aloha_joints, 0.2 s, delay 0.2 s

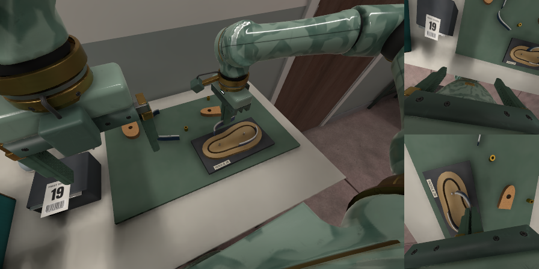R joints 110 56 -105 119 122 -98 1, 435 -245 88, 1 0 -100, 100 2 1, 2. L joints 132 19 -92 119 152 -100 128, 323 28 242, 0 0 -100, 0 -100 0, 110. Torso joints 287. Camera 154 -33 455, 55 -27 -79, -44 -90 0
[2.307, 0.334, -1.606, 2.078, 2.659, -1.746, 2.239, 1.00, 1.928, 0.977, -1.834, 2.085, 2.126, -1.712, 0.021, 0.02, 0.287]

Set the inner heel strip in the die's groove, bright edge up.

[2.308, 0.333, -1.606, 2.078, 2.659, -1.746, 2.239, 1.00, 1.914, 0.927, -1.851, 2.166, 2.087, -1.673, 0.170, 0.00, 0.287]
